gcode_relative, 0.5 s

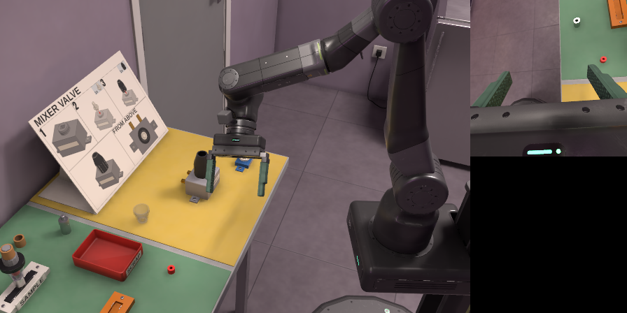R 493 74 223, 6 72 -69, 94 -27 -20, 110. Camera 495 892 965, 0 -78 -62, -100 -2 2

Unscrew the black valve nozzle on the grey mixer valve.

G91 G1 X34.7 Y-81.3 Z-13.1 A-24.1 B-1.6 C-11.9 S110.0
